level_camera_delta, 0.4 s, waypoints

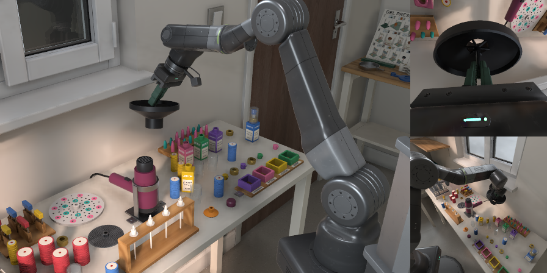R -146 581 1359, -51 86 3, -46 -24 -86, 7. Base. Camera 831, 1 46 89, 100 -2 0

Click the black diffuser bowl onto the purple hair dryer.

R496465341519501498493 B500500500
